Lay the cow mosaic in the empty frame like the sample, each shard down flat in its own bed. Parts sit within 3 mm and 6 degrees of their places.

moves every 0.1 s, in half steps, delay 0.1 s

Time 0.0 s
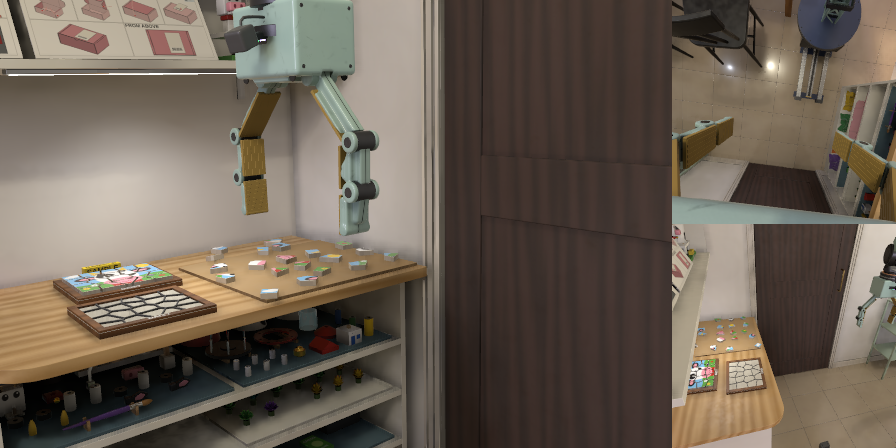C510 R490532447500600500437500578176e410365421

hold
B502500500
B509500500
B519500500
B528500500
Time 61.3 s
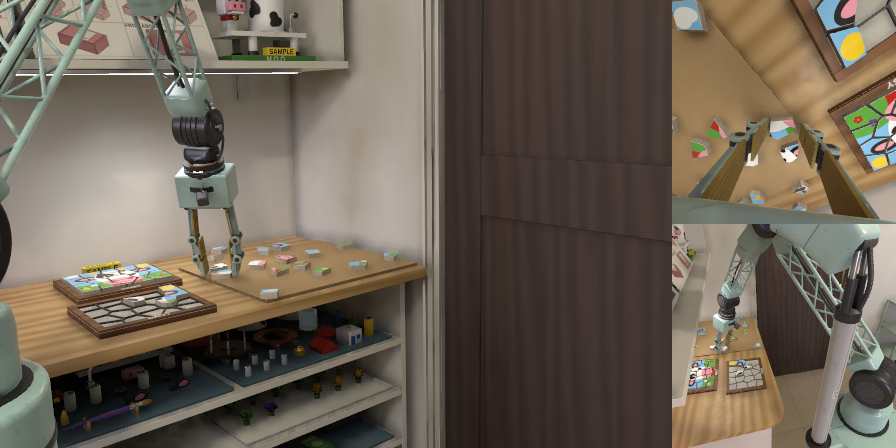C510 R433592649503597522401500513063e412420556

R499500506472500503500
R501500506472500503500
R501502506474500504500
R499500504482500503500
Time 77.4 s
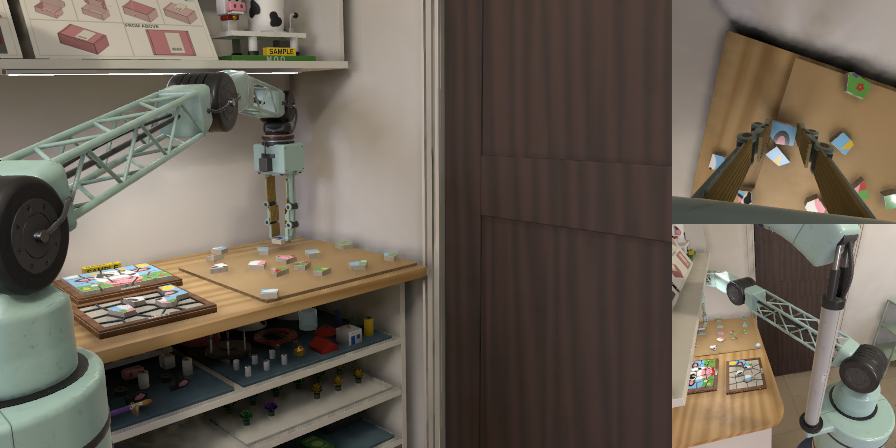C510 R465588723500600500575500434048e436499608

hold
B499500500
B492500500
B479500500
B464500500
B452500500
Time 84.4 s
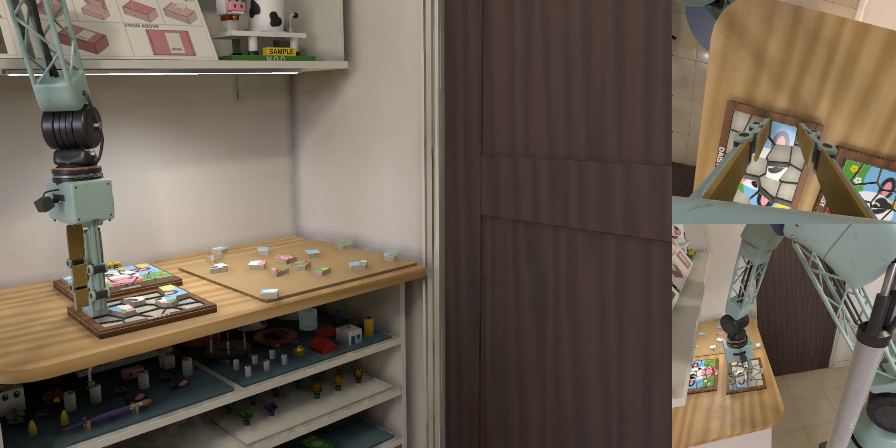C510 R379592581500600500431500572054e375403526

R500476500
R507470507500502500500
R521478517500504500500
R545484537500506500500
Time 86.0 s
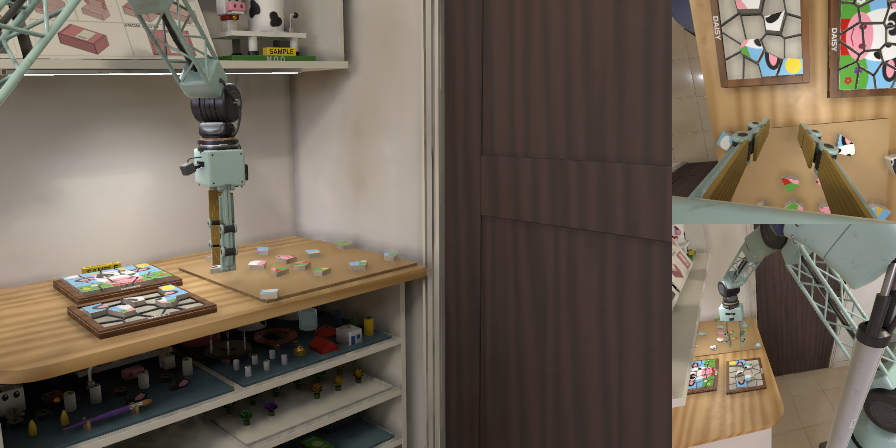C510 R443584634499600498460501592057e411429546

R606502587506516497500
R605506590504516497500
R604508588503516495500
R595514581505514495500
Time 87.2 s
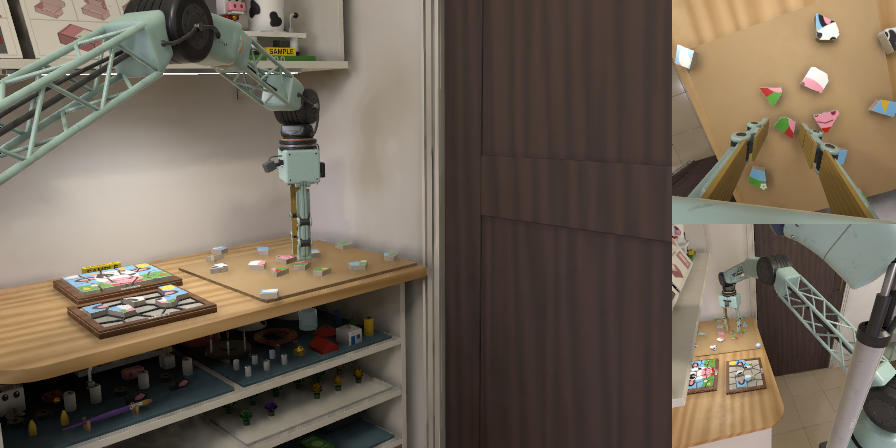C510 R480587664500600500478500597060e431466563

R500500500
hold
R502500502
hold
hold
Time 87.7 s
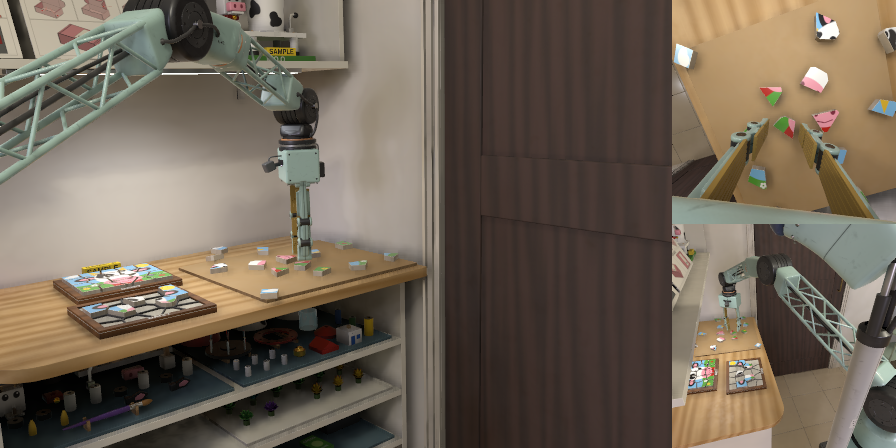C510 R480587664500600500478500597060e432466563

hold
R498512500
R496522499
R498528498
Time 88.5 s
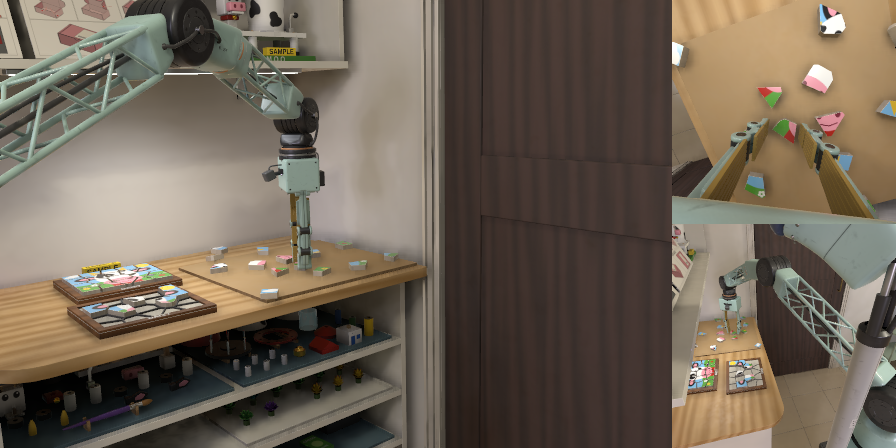C510 R480593664500600500478500597060e432468564

R500500500500498500460
R500500500500498500460
R500500500500500500460
R500500500500500500460
R500500500500500500460
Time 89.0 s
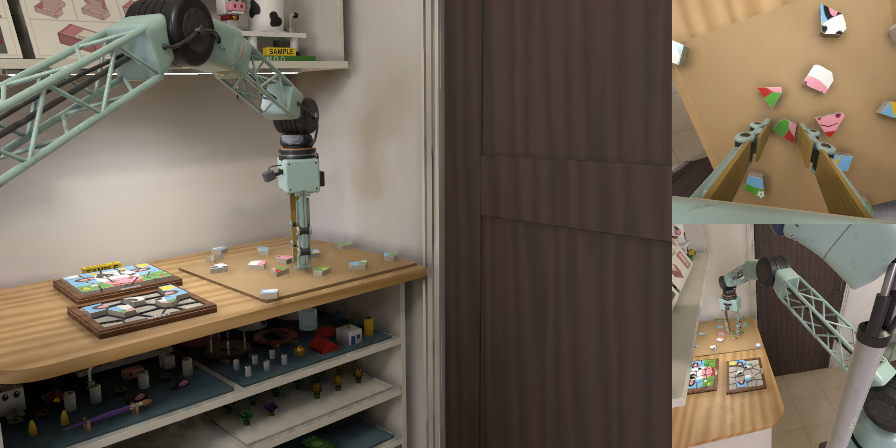C510 R480593664500600500477500597045e432468564

R500500500500500500490
R500500500500500500490
R500500500500500500490
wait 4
R500484500
R498468498
R490464490500502500500
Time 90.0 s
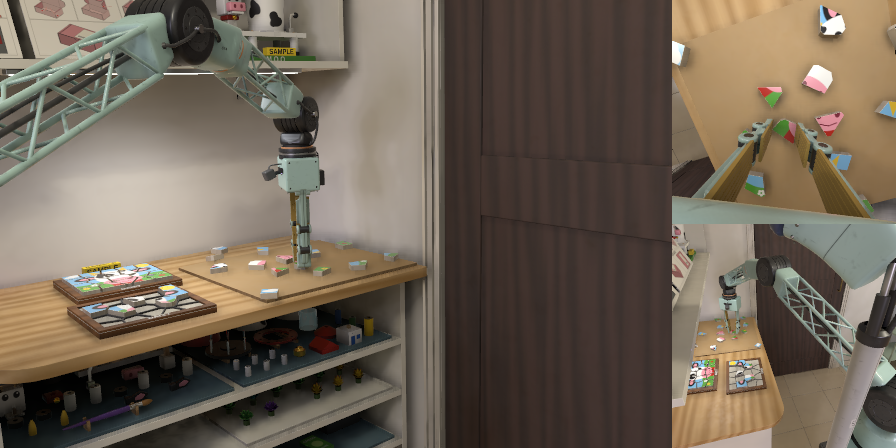C510 R480590664500600500477500597044e431466563

R480474475500506500500
R459478448498512500500
R439478425498516500500
R426482409498518500500
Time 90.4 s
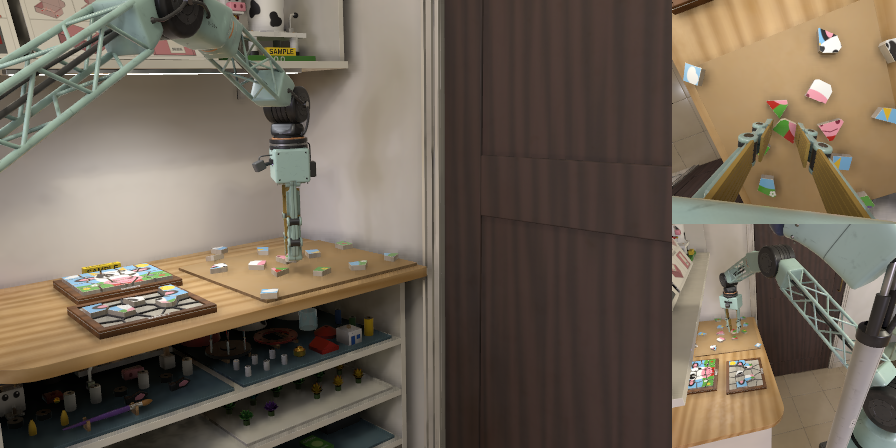C510 R472585654501600501485499599044e426450556

R421490404496518501500
R420496402496520503500
R418498402494520503500
R420498402494520503500
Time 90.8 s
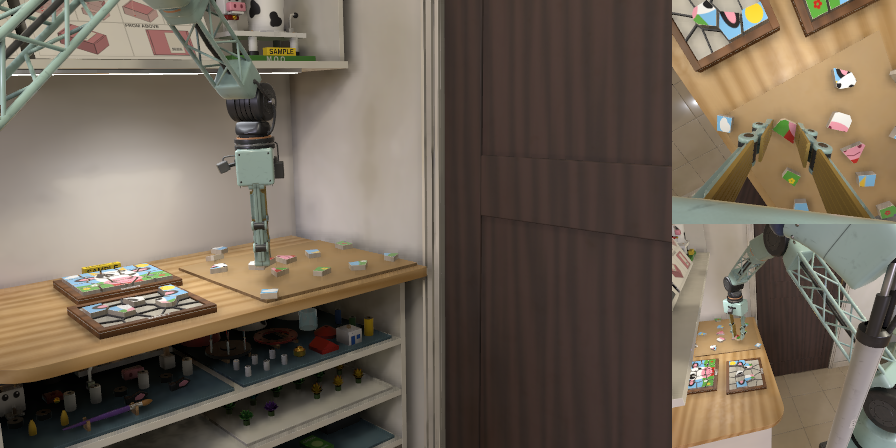C510 R455584633502600502499498600044e416429544

R421498404494520503500
R421496404495520505500
R419496404495520505500
R421498404494520503500
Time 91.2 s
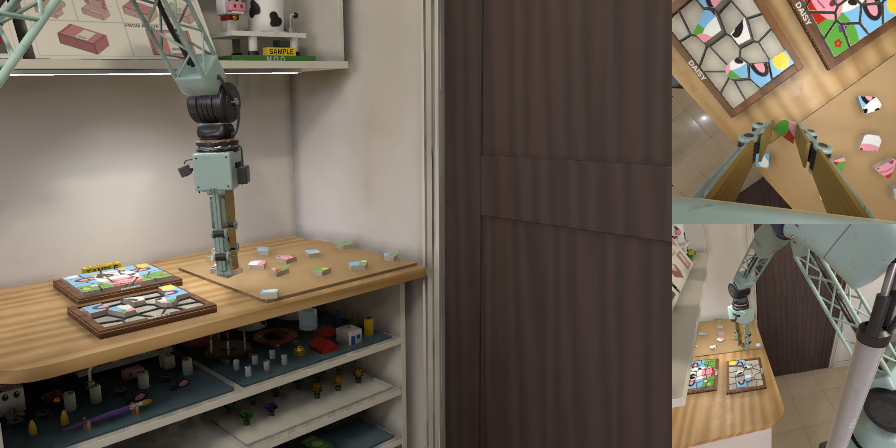C510 R435583610501600502516498599044e407415533

R421498404494520503500
R421498404494520503500
R421500404495520505500
R421504404495518505500
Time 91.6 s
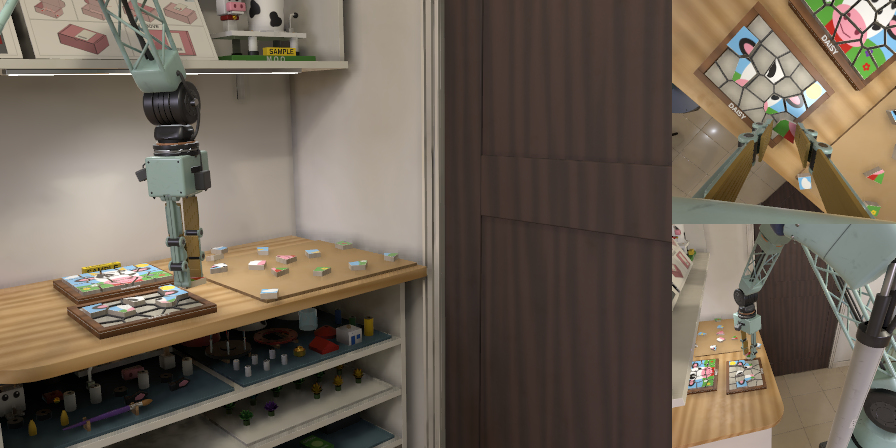C510 R420583592501600502529498596044e397404523

R423508408496518503500
R433510418496516503500
R446512434494514503500
R464512455495510505500
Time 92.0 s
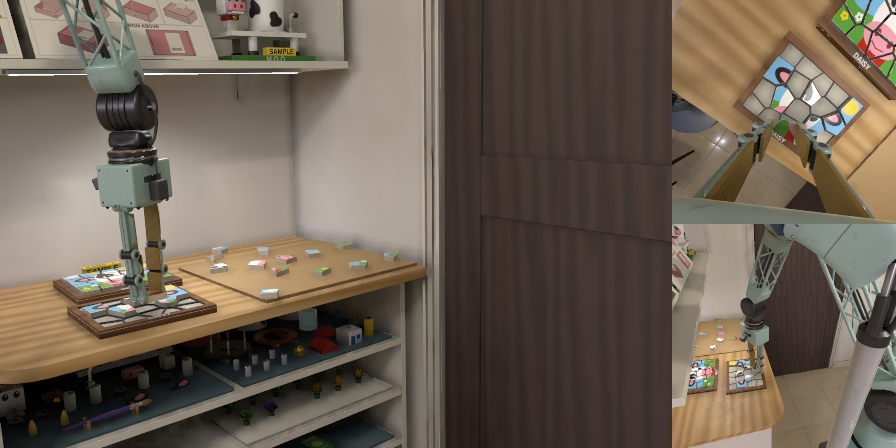C510 R406585574502600502540498592044e390398516

R477508473494506503500
R490504490
hold
hold
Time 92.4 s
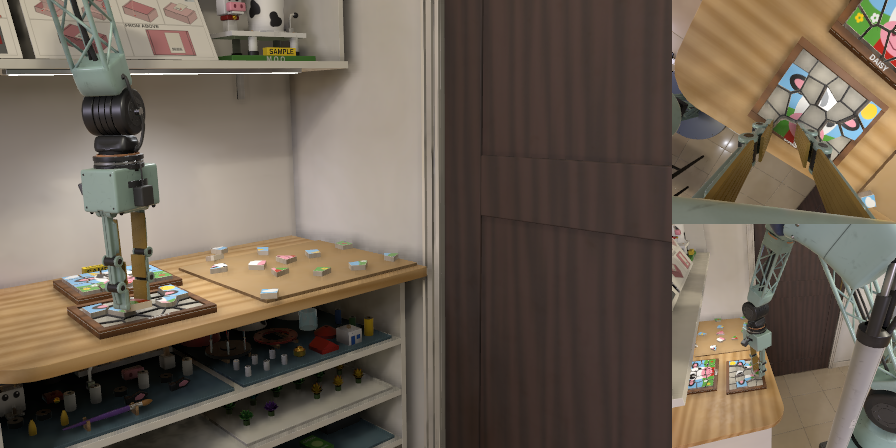C510 R403586570501600499542500591044e389398516

hold
R500508500
R500516500502500500500
R500522500
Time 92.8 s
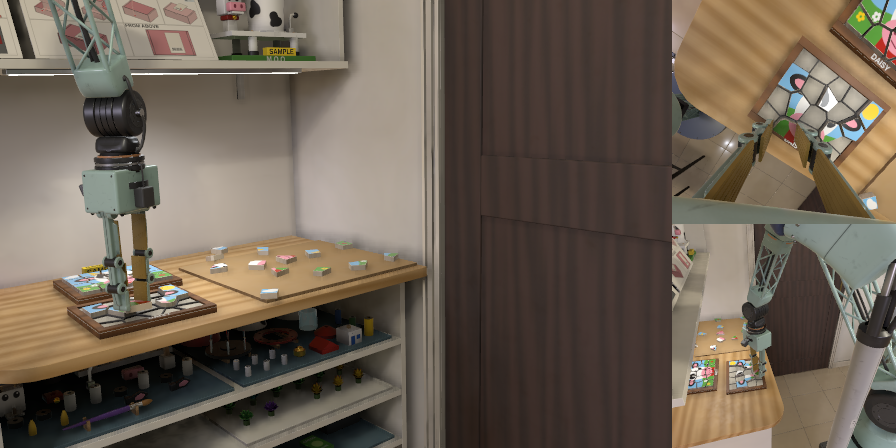C510 R403588571500600500542500591044e389399518

R502520500
R500516500
R500510500
R500506500
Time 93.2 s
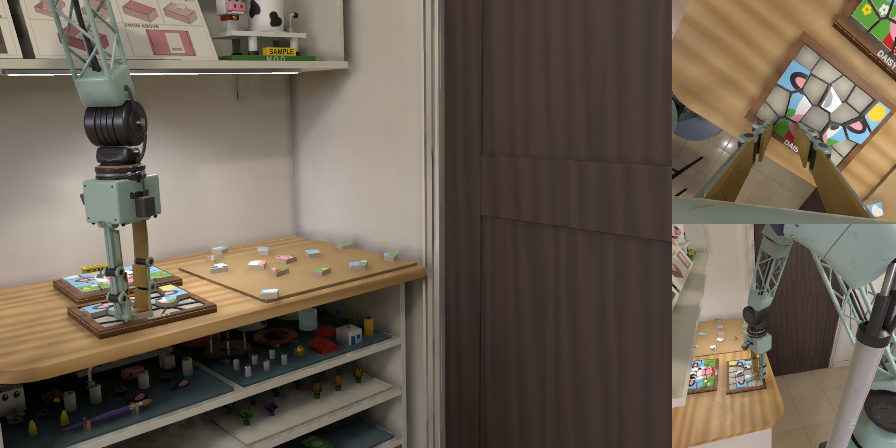C510 R403591570500600500542500591044e390400520

hold
hold
R500502500500500500510
R500502500500500500506
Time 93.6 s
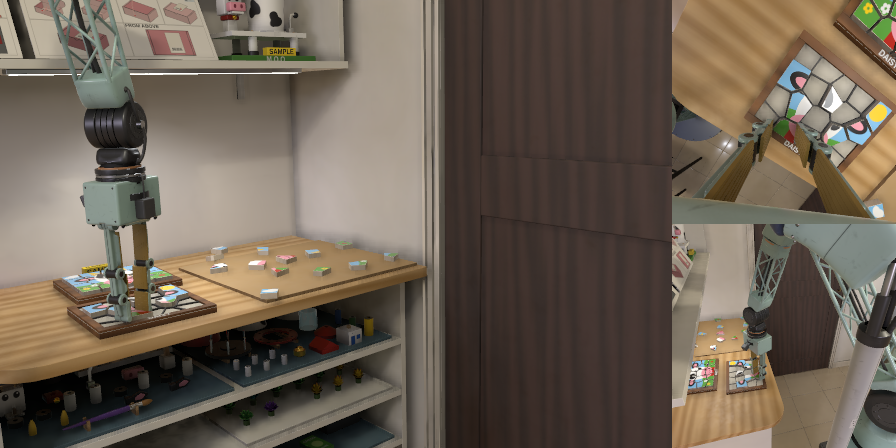C510 R403592570500600500542500591045e390401521

hold
hold
R500496500
R500484500
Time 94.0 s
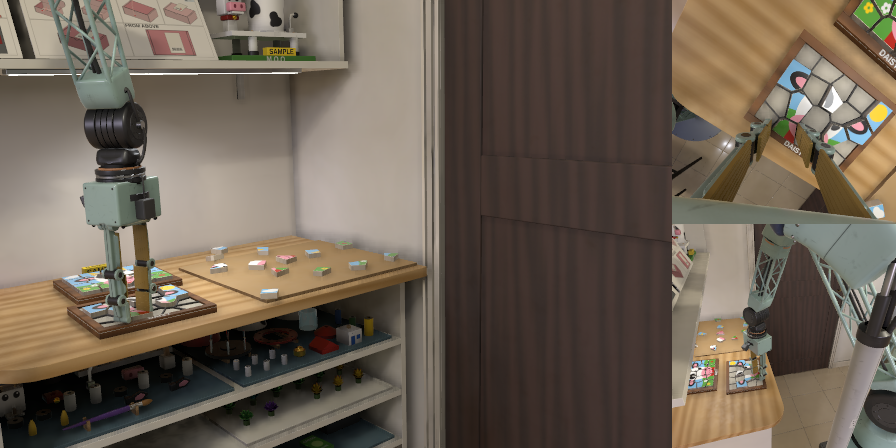C510 R403592570500600500542500591050e390401521

R502472502500502500500
R514474510500508500500
R534482519500518500500
R563484536498534502500
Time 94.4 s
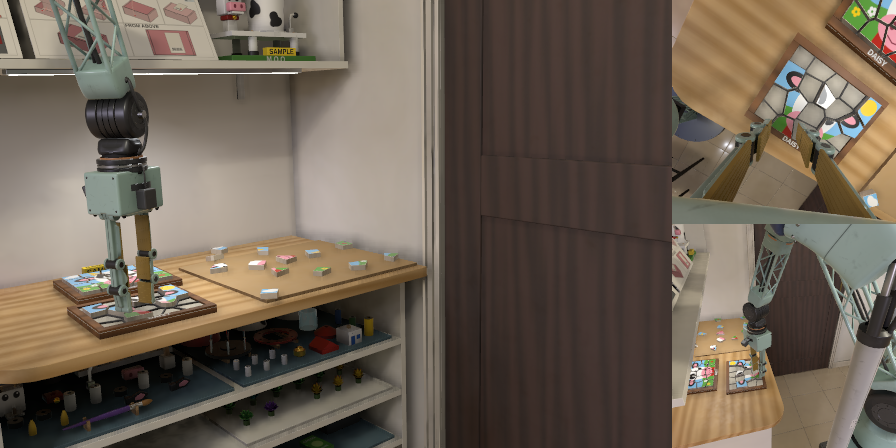C510 R408586573500600500551500586050e391399517

R590482552500548502500
R608490563500556500500
R615496566500560498500
R617500567500562498500
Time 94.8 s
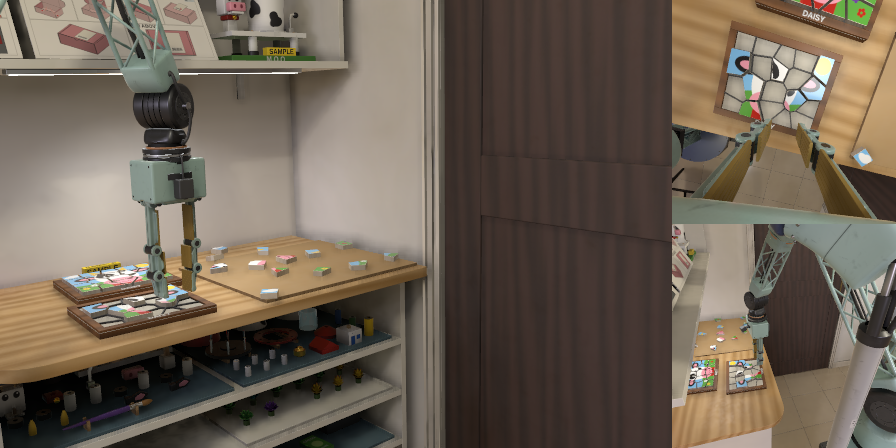C510 R427584585498600499578502563050e403404521

R617500565501562496500
R615504566503560495500
R610508564503558495500
R599514558501552496500
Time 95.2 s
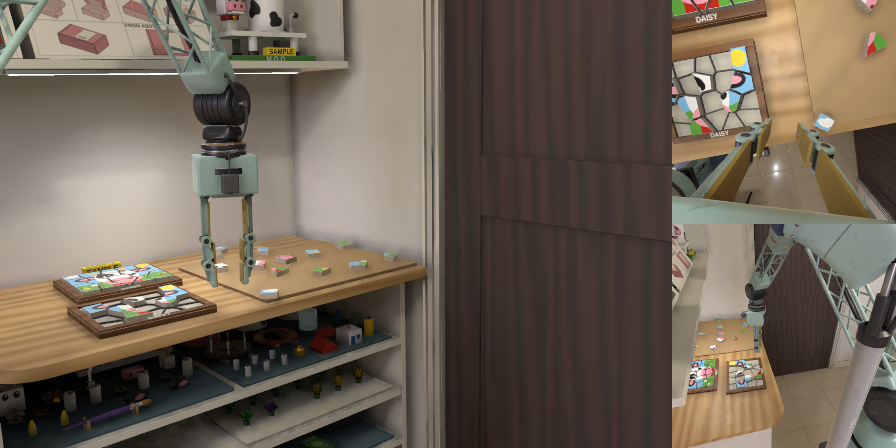C510 R452584598498600499597503523050e417413527

R581516547501542494500
R556514533503530493500
R534508519503518495500
R516504509503508495500
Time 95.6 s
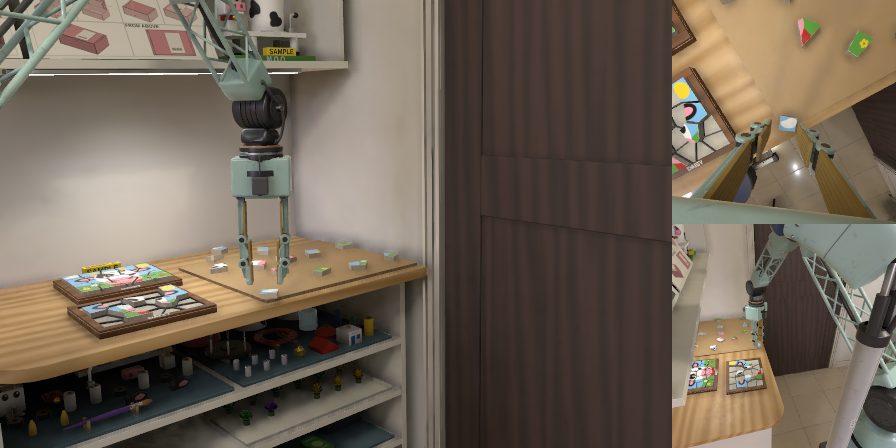C510 R465587606498600499600502499050e424421532

hold
hold
hold
hold
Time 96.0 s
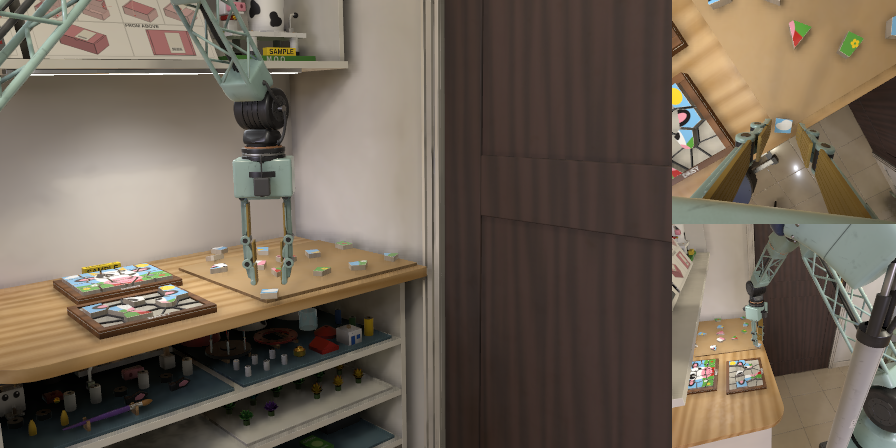C510 R465587606500600500600500498050e424421532

hold
R498512502
R498524502
R498528502
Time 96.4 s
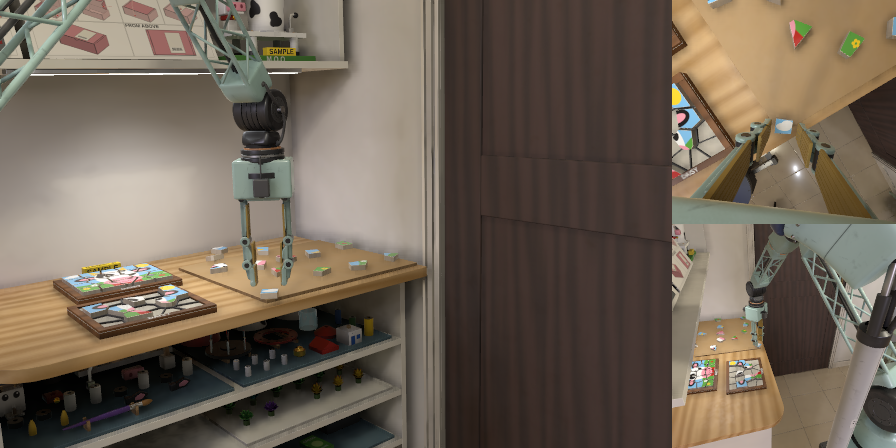C510 R465590606500600500600500498050e424422533

R500522500
R500512500
R500506500
hold
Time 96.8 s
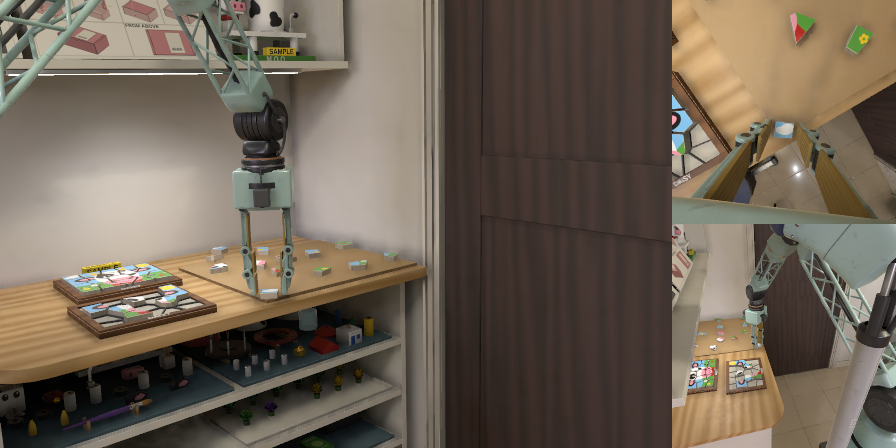C510 R465593607500600500600500498050e425424535

R500500500502500500460
R500500500500500500460
R502500500500500500460
R500500502500500500460
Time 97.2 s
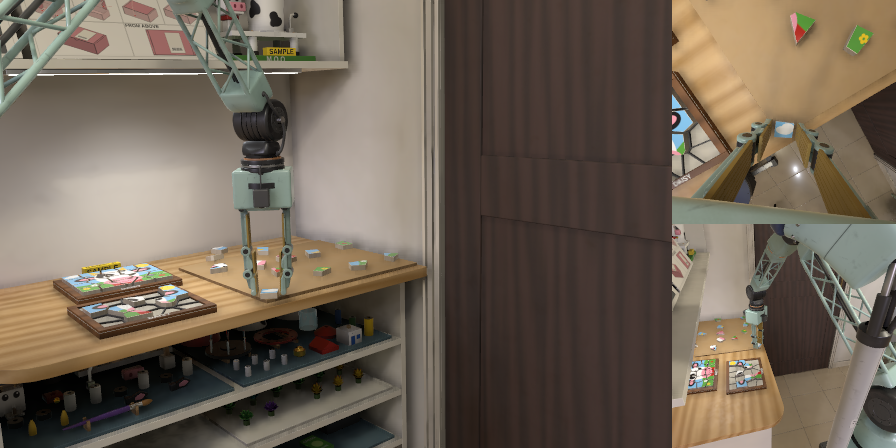C510 R465593607500600500600500498035e425424535

R500500500500500500465
R500500500
hold
hold
hold
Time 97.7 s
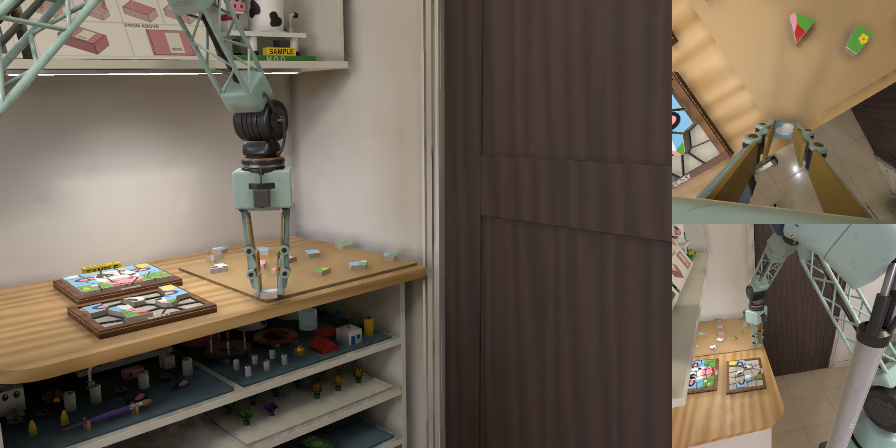C510 R465593606500600500600500498034e425424535

R500484500
R498468500
R483464497500496500500
R464474494500492500500
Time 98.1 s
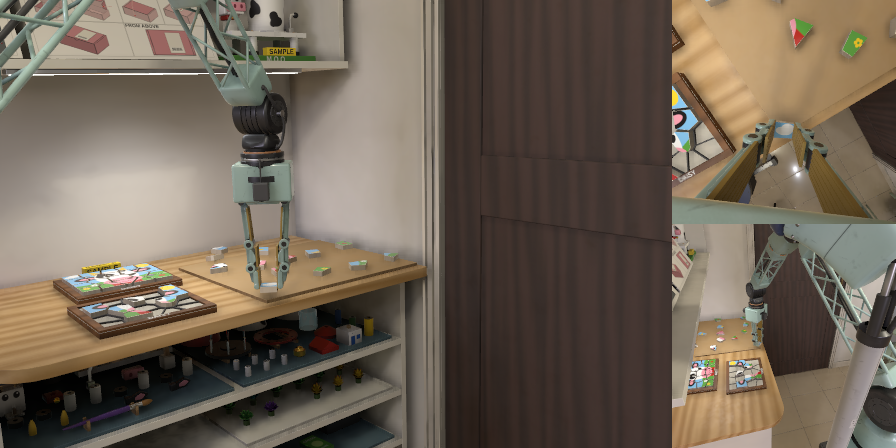C510 R464588606500600500600500499034e423420532

R433480489500486500500
R406478486498482500500
R387486483498478500500
R381494482498476502500
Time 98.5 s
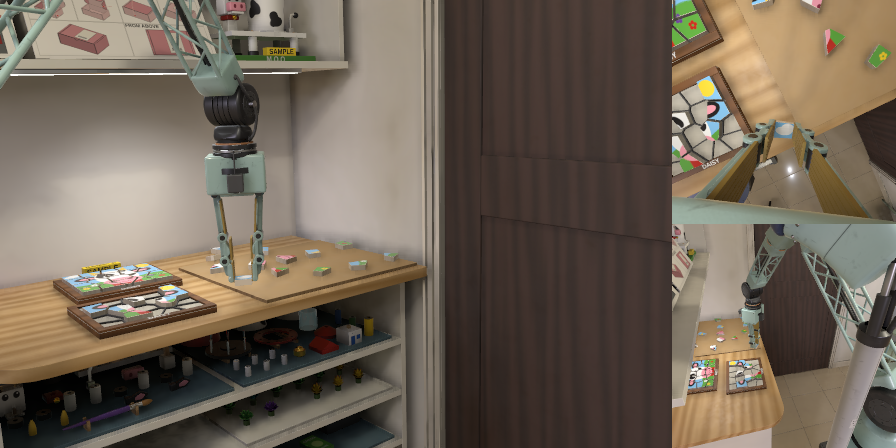C510 R446584603502600501599498512034e411413529

R379498480499474504500
R379498480497474505500
R381498480497474505500
R381498480499476504500
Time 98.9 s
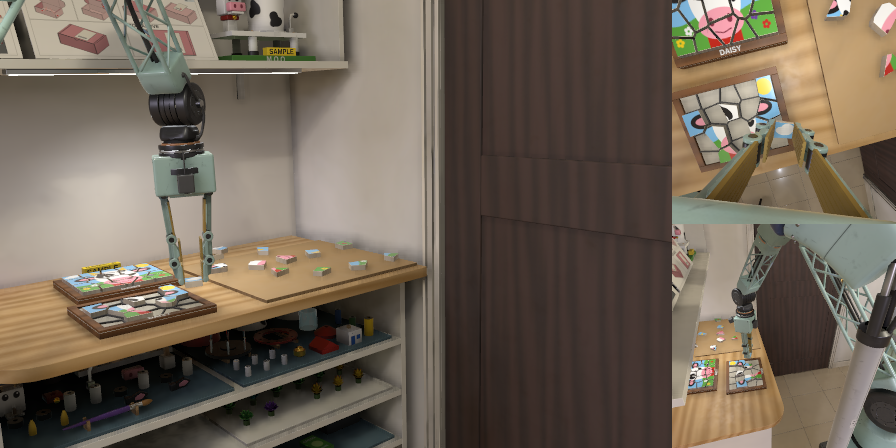C510 R420583599502600500595498530034e397407528

R379496480499476504500
R377498480499474504500
R379502480499474504500
R383508481499476504500
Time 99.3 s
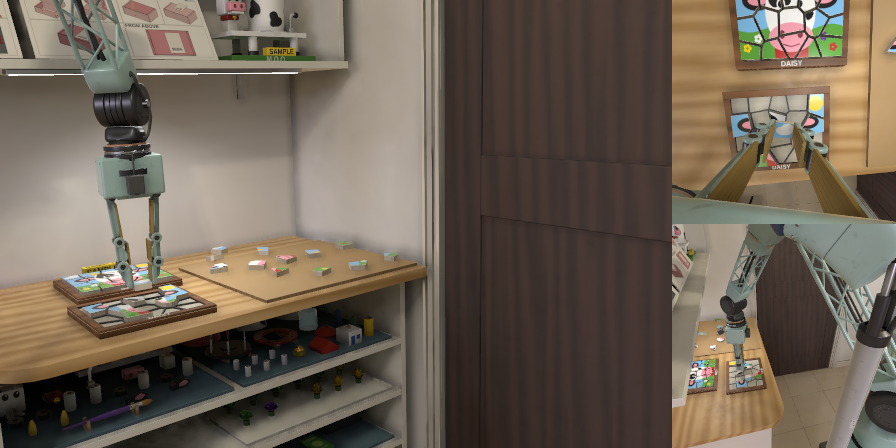C510 R394583595502600501588498547034e382403526

R398512483499480504500
R416514486499482504500
R444510491499488504500
R465506496499492504500
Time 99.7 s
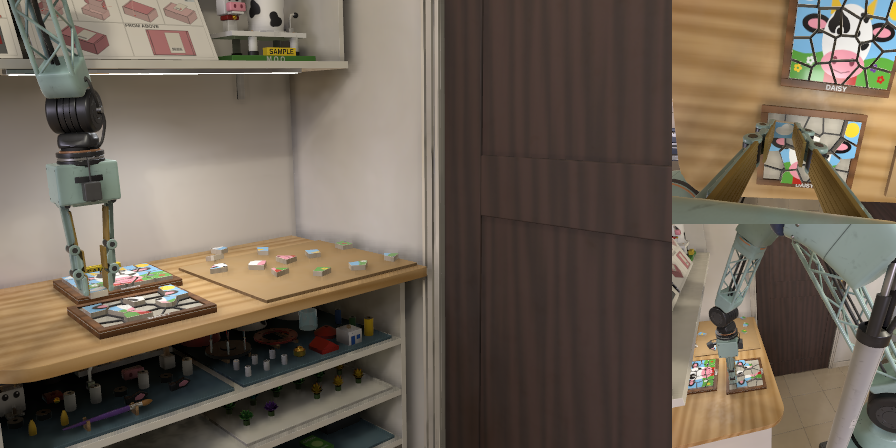C510 R376586592502600500581498558034e372403526

R486504498
hold
hold
hold
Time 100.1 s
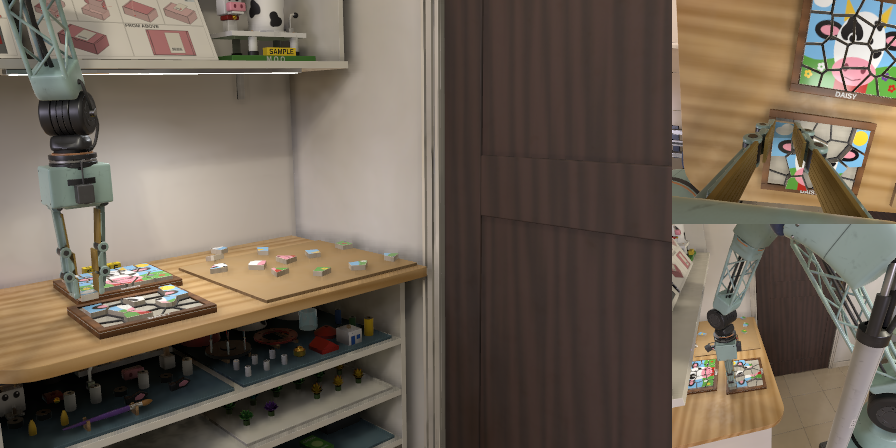C510 R374586591500600500580500560034e371403526

R498508502
R498516500
R500522500
R502520500
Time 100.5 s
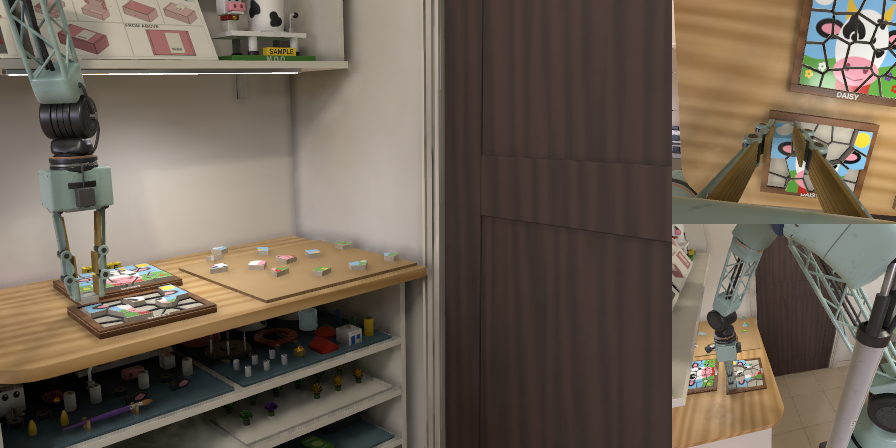C510 R374589591500600500580500560034e371404528

R500518500
R500512500
R500506500
hold
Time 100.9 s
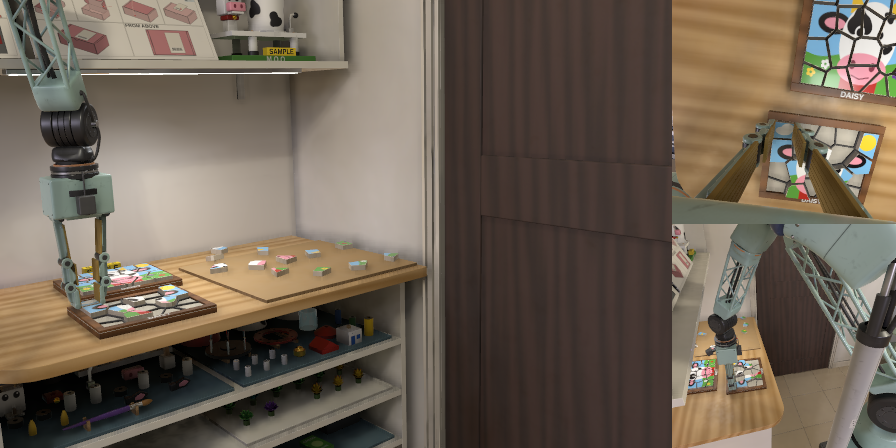C510 R374592591500600500580500560034e372406530

hold
hold
R500500500500500500510
R500500500500500500506
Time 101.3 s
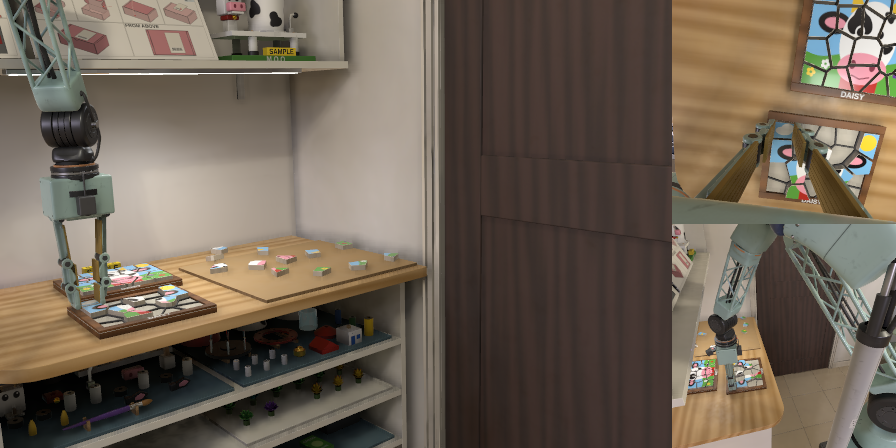C510 R374592591500600500580500560034e372406531

hold
hold
hold
hold
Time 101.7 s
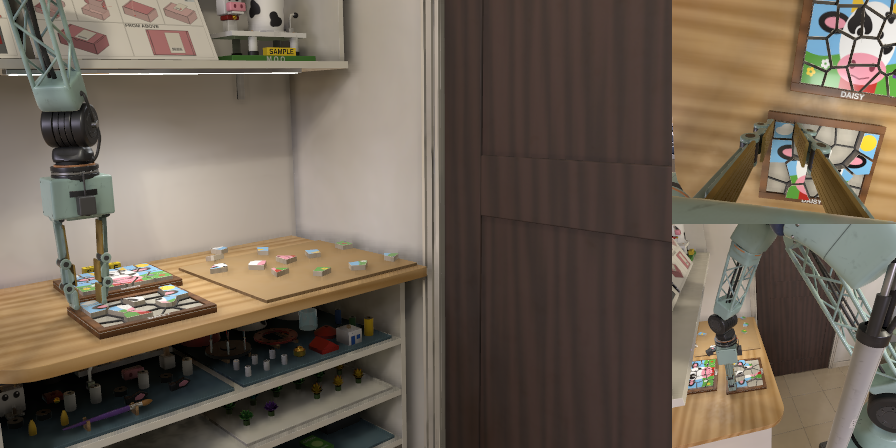C510 R374592591500600500580500560041e372406531

R500492500
R500478500
R504472510
R510478523502500502500
R524486547502500502503
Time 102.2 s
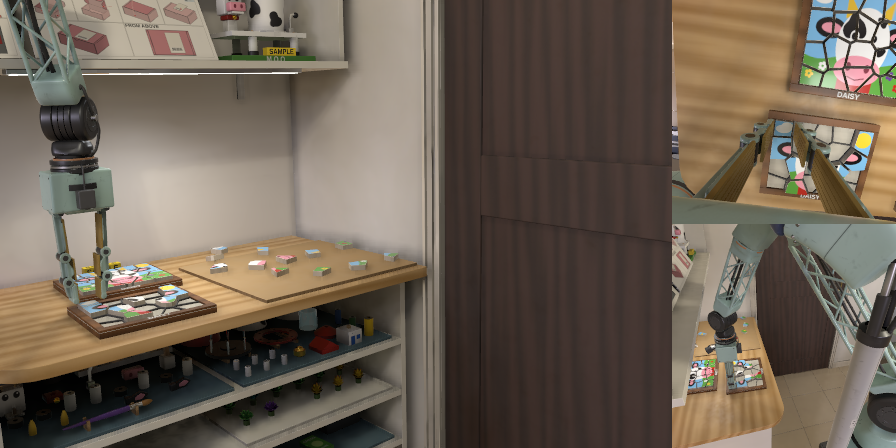C510 R375587593500600501580500560041e372404528

R541484574505500503503
R555486596505500505500
R562492603507500505500
R567498604509500505500
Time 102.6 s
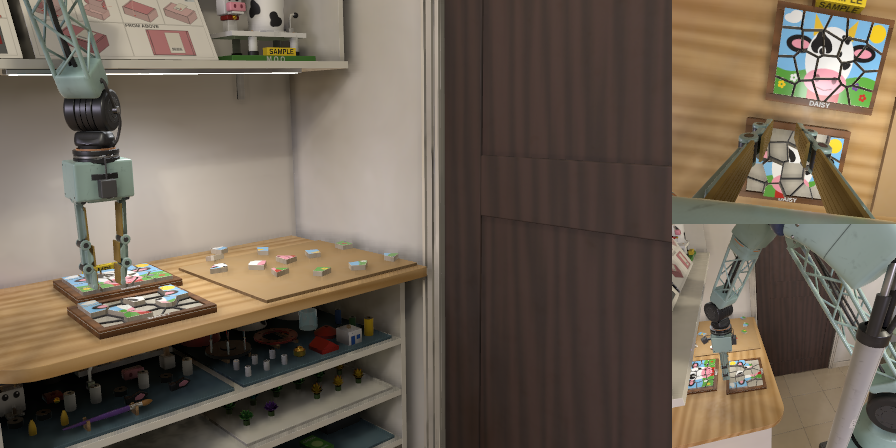C510 R384584609497600503580501560044e380409534

R568502602509500505500
R570500600511500504500
R571502597511500504503
R575500595513502504500
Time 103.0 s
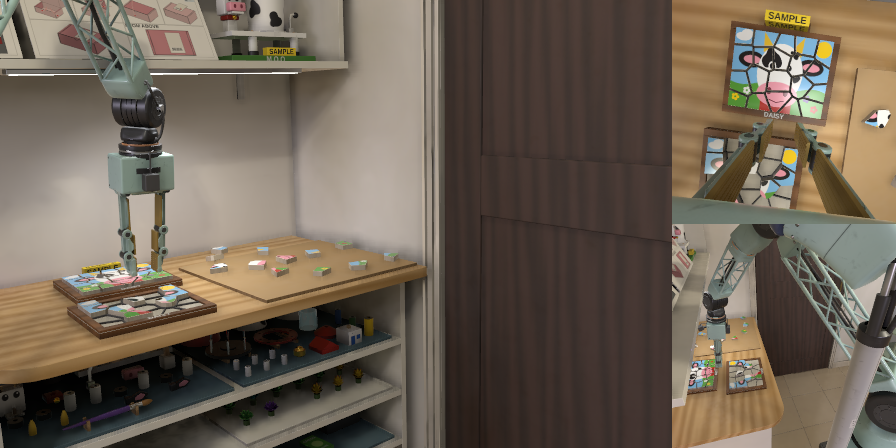C510 R398584631492600506580502560044e390419543

R579502596513502502500
R583500593513500502500
R585502595513500504500
R589502592513502504500
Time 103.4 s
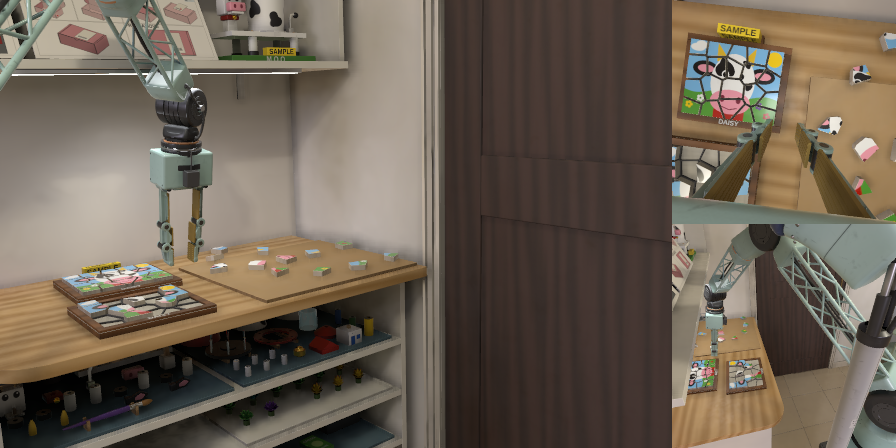C510 R418584653489599512580502560047e401431551

R591502592513502504500
R591500592513500504503
R595502591513500504500
R593502594513502504504
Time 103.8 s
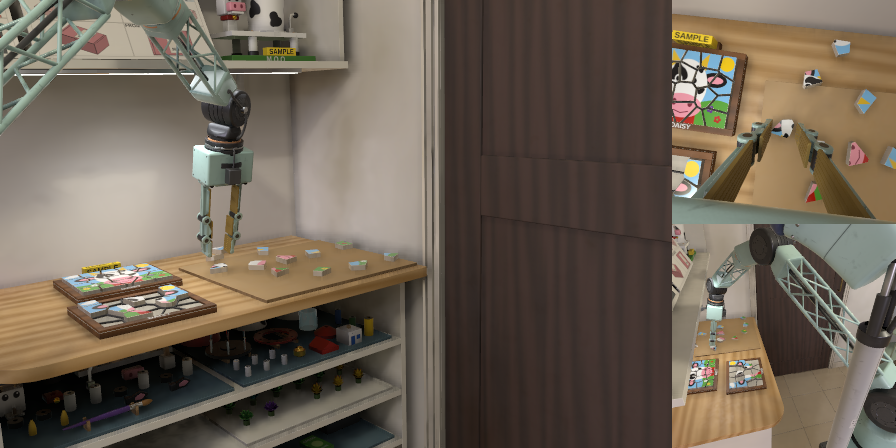C510 R435584670485597517580502560048e414447559

R591504594513502504500
R581502592513500504500
R565504586513500504500
R546502581513502502500
